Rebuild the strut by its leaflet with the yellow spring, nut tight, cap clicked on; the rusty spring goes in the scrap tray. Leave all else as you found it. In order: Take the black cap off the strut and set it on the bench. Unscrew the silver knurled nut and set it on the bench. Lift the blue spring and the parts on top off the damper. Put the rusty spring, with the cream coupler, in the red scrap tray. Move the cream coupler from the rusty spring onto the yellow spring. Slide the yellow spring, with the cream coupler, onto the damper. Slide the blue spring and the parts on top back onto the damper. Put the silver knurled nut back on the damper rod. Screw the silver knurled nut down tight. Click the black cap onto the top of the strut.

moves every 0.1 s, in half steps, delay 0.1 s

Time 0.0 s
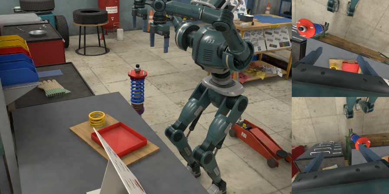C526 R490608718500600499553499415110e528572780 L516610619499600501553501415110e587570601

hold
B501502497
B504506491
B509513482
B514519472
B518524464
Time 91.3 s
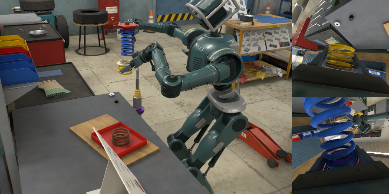C526 R471609701485501401599500485084e550623778 L471644641424559528466500406077e528633555

L543480582501534502500e483486535
L547484586500530500500e479484544
L550490594500528500500e478492555
L544514583500522500500e483510551
L533548558501516502500e493528532
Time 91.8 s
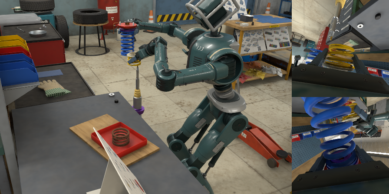C526 R471609701485501401599500485084e550623778 L482641666436559549439500420077e522630566

L520578533503510500500e503550513
L509594511e512560498
L506602500e516562491
L503602497e519562492
L503602497e522560495
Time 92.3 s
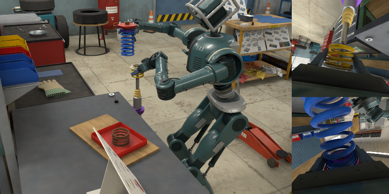C526 R471609701485501401599500485084e550623778 L486665672439559553435500424077e523643570

L503602497e524560498
L502598499e524556498
L503588500e524550501
L504574499e521540500
L503560497e518532500
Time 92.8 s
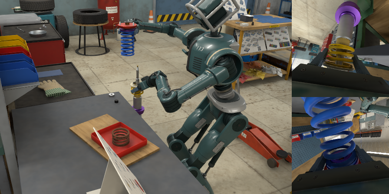C526 R471609702485501401599500485084e550623778 L486693672439559552435500424077e530659570

L502552499e515528503
L502550499501500502500e515524503
L503540500
L502526499
L502510499
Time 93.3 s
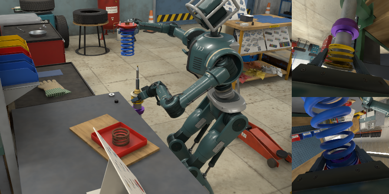C526 R471609701485501401599500485084e550623778 L486707672439559553435500424077e534667570

hold
hold
hold
L502500499
L500504500
L500508500
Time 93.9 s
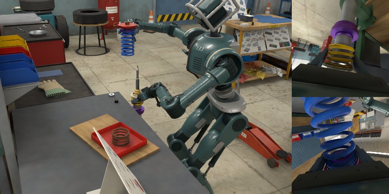C526 R471609701485501401599500485084e550623778 L486709672439559553435500424077e535668571

L501508502
L503508500
L503508500
L502508499
L502508499
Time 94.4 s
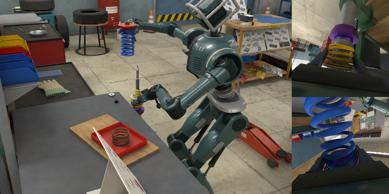C526 R471609701485501401599500485084e550623778 L486712672439559553435500424077e536669571

L502508499
L502508499
L503508500
L503508500
L503508500
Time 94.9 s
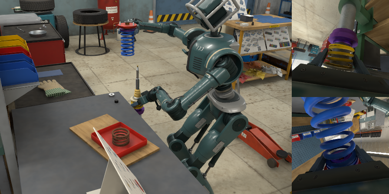C526 R471609701485501401599500485084e550623778 L486715672439559553435500424077e537671572

L502508499
L502508499
L502508499
L501508502
L501508502
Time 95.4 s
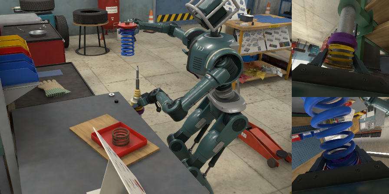C526 R471609701485501401599500485084e550623778 L485718672438559552435499424077e538672572

L503510500
R502494499 L502498499500500500500
hold
hold
R504488499
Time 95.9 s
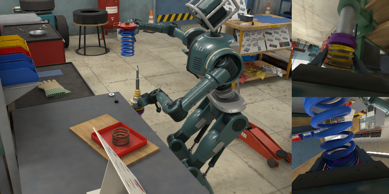C526 R471610701485501401599500485084e550623778 L485718672438559552435499424077e539673572

hold
R503490500
L503498500502500499500
L503502500
L503506500
hold
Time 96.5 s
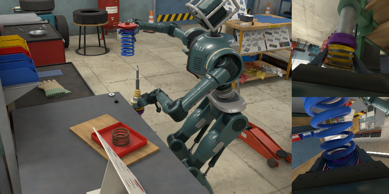C526 R471610701485501401599500485084e550623778 L485718672438558553435500424077e539673572

hold
R505492493 L501504502500500497529
R508490485 L501502502
R515488471
R522488458
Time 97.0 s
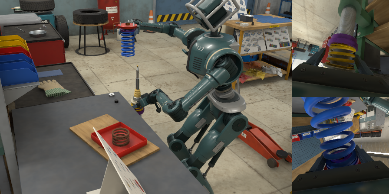C526 R472610699485501401599500485084e550623778 L485719672439559553435500424095e539673573

R530490443
R534490432 L502498499
R536488428
R537488427 L503498497
R539490425 L508494494
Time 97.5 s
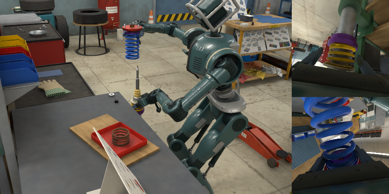C526 R480609682485501401599500485084e549623778 L486718672439559553435500424106e539673572

R536496428500500503500 L514486488
R527520446 L523476481
R518550469 L532468470
R508570488 L544458463
R503576497 L550452457e511482448
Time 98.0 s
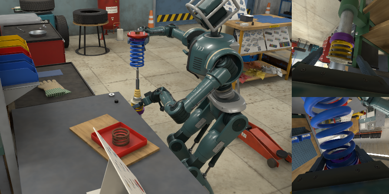C526 R487620668485501401599501485084e546625777 L493711666439559553435500424106e541671564

R503576500 L552450456
R503576500 L553450455
R504570499499498498500 L553450455
R504564499 L551452455
R504552499 L545456460
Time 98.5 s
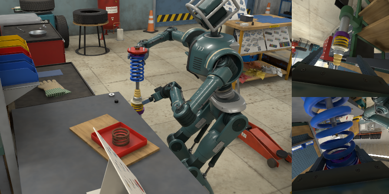C526 R487640668485501401599501485084e546629777 L506699655439559553435500424106e545668552

R504540499 L538464468
R504524499 L527474477e506482479
R502510499 L517484486e502486487
R502500499
L504498499
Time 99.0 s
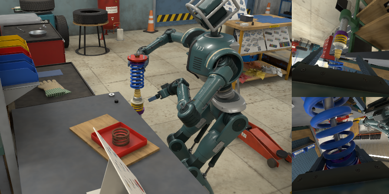C526 R486650668485502401599500485084e545632776 L514691648439559553435500424106e549663544

hold
hold
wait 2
R503494500
R504498499
R503502497501500502500
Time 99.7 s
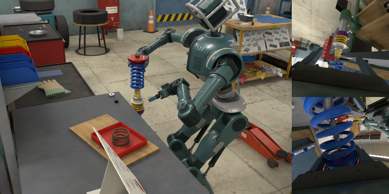C526 R487650668485502401599500485084e545632776 L514691648439559553435500424106e549663544

R503502497
R502502499498500501500
R501504502
R501504502
R502502499
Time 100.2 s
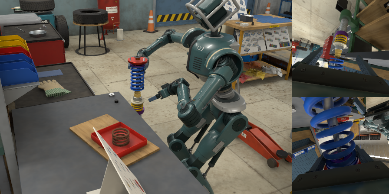C526 R487653668485502401599501485084e544633776 L514691648439559553435500424106e549663544

R502502499
R502502499
R503502500
R503502500
R502504499
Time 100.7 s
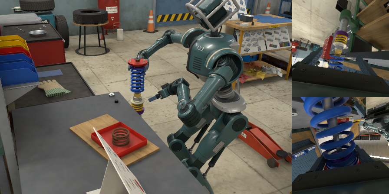C526 R487656667485502401599501485084e544634775 L514691648439559553435500424106e549663544

R502504499e495500497
R502502499e496498498
R503502500e496496498
R503504500e500502500
R500502500e499504498
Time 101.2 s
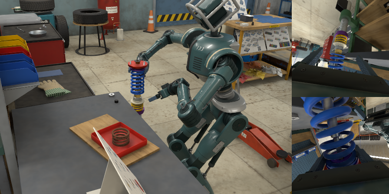C526 R487659667485502401599501485084e543634775 L514691648439559553435500424106e549663544

R502504499
R502502499
R503504500
R501504502
R503502500
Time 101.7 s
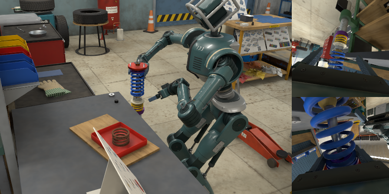C526 R487662667485502401599501485084e543635774 L514691648439559553435500424106e549663544

R502502499
R502502499
R502502499
R503502500
R503504500
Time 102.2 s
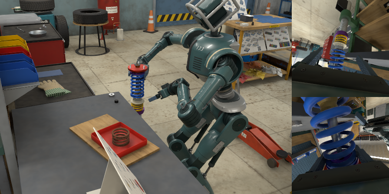C526 R487665667485502401599501485084e542637774 L514691648439559553435500424106e549663544

R502504499
R502502499
R502502499
R503504500
R501504502
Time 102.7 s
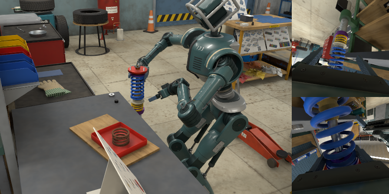C526 R487668667485502401599501485084e542638773 L514691648439559553435500424106e549663544

R502502499
R502502499
R502504499
R503504500
R503502500
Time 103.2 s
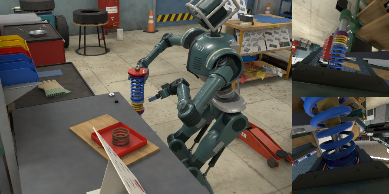C526 R487672667485502401599501485084e541640773 L514691648439559553435500424106e549663544

R502502499
R502502499
R502504499
R501504502
R501504502
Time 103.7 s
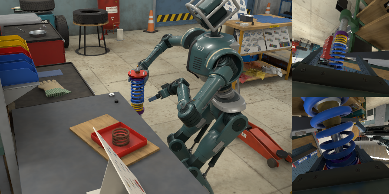C526 R487674667485502401599501485084e541641772 L514691648439559553435500424106e549663544

R502494499
hold
hold
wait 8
R502498499500500500515
hold
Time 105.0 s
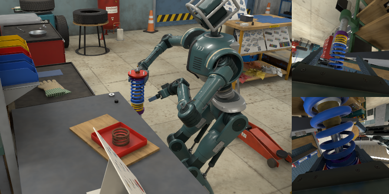C526 R487674667485502401599501485084e541641772 L514691648439559553435500424106e549663544

R501502502
hold
R501506510
R504502523
R507502546
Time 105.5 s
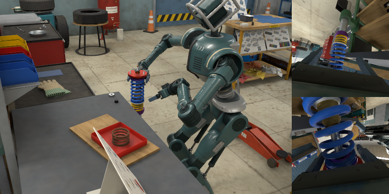C526 R487674668485502401599501485099e541641773 L514691648438559553435500424106e549663544

R511502572
R507498591499498498500
R497494599
R483492588507494502500
R467492567521490506500
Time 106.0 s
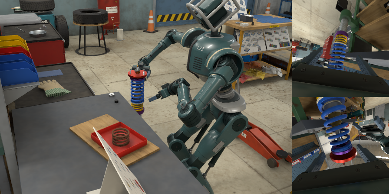C526 R489673688485502401599501485099e550633778 L514691648438559553435500424106e549663544

R451488547529486510500
R439484536533484511500
R433482520533484511500
R434480503533484511500
R443482488532486513500
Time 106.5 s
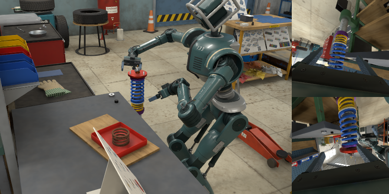C526 R475669701497526404599511500099e545632776 L514691648438559553435500424106e549663544

R455486481532486513500
R464488476532484510500
R465488472532486510500
R464488467532486513500e444480461
R463486463532484513500e444476456
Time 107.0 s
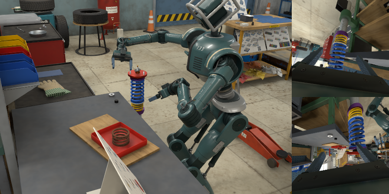C526 R463665695507554416596518520099e529632767 L514691648438559553435500424106e549663544

R465486459533484511500e440474448
R465488456533486511500e442472444
R467488457532486513500
R469490461530484511500
R473494462530484511500
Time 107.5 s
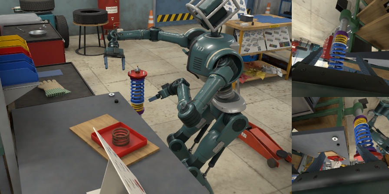C526 R453662684511578438589520540099e514624753 L514691648438559553435500424106e549664544

R476500463533486511500
R479506460533486511500
R483512452532484513500
R490524448532484513500
R500536448530484511500
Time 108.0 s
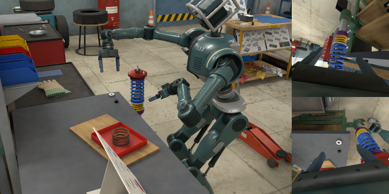C526 R447663673509594466580514558099e504618734 L514691648438559553435500424106e549664544

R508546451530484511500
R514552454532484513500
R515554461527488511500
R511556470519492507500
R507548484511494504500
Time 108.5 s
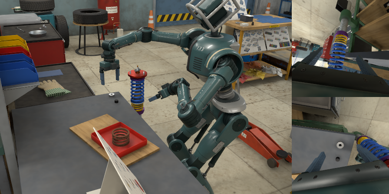C526 R449675660501600496570502571099e499617718 L514691648438559553435500424106e549664544

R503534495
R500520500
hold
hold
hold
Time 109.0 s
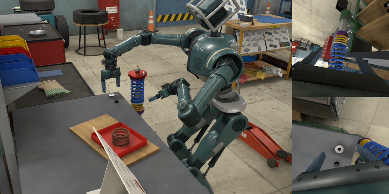C526 R450684658500600501568500573099e498620714 L514691648438559553435500424106e549664544

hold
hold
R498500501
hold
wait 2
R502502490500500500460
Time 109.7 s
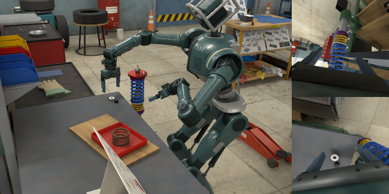C526 R450684658500600500568500573099e498620714 L514691648438559553435500424106e549663544

R503506479500500500460
R505512459500500500460
R506518445500500500460
R506526448500500500464
R506532461
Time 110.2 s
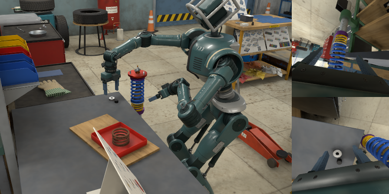C526 R451686650500600500568500573071e498622707 L514691648438559553435500424106e549664544

R505534478
R501530492
R500520500
R498512501
hold
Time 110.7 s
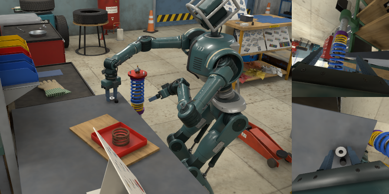C526 R452694644500600500568500573044e498626702 L514691648438559553435500424106e549664544

R500502500
hold
hold
R500500500500500500477
hold
hold
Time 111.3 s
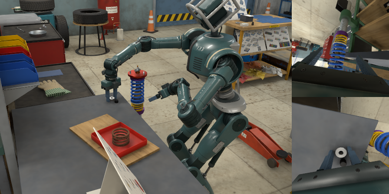C526 R452695644500600500568500573039e498627702 L514691648438559553435500424106e549664544

hold
hold
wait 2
R500496500
R500492500500490500500
R500486500500470500500
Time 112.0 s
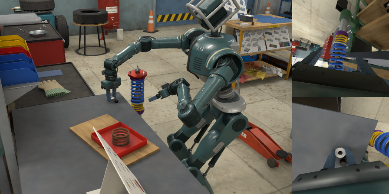C526 R452694644500600500566500575030e498626702 L514691648438559553435500424106e549663544

R500476500500446500500
R500462500502424499500
R500450500502410499500
R500442500500406500500
R503440503500406500500
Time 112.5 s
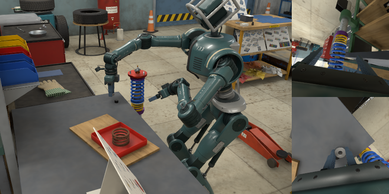C526 R452685644500600500509500600030e498623703 L514691648438559553435500424106e549663544

R507440505502406499500
R512442508502406499500
R519444513502406499500
R523448518502406499500
R525450521500406497500
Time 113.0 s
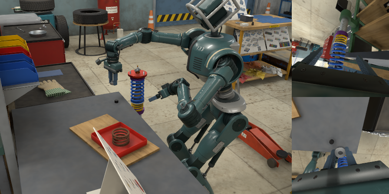C526 R455668646499600500427499568030e498615707 L514691648438559553435500424106e549663544

R528452521500406497500
R529452522502406499500e508474535
R532454523502406499500
R533456524502406499500
R536460527500404497500
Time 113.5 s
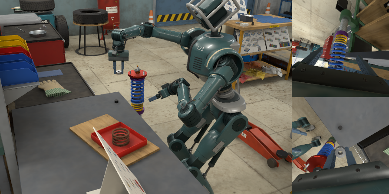C526 R463655653499600500401499485030e500609717 L514691648438559553435500424106e549663544

R537462529500406497500
R539468530502406499500
R543474532502406499500
R544482534502406499500
R547490537502406499500
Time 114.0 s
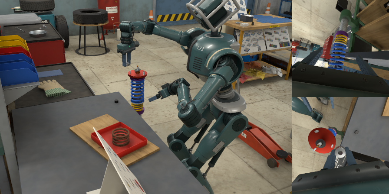C526 R474646661500600500451500413030e503607727 L514691648438559553435500424106e549663544

R547496537500406497500e516504544
R547500537500406497500
R543504532502406499500
R533510524502406499500
R521514516502416499500
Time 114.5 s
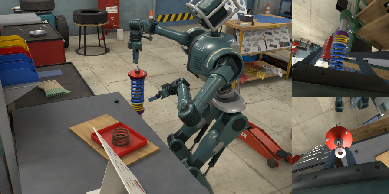C526 R487646671500600500538500408030e507610739 L514691648438559553435500424106e549663544

R509514508502436499500
R501512502500460500500
R499508498500482500500
hold
hold
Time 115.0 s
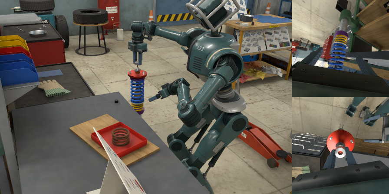C526 R488649672501600500573500432030e508613742 L514691648438559553435500424106e549663544

R500500500
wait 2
R500502500
R501506502
R501508502
R501510502
R500510500
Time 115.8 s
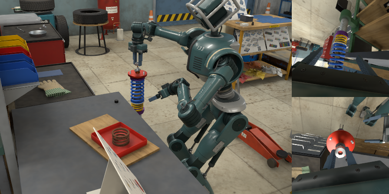C526 R489650672501600500573500432030e508614742 L514691648438559553435500424106e549663544

R500508500
R500508500
R500510500
R500510500
R500510500
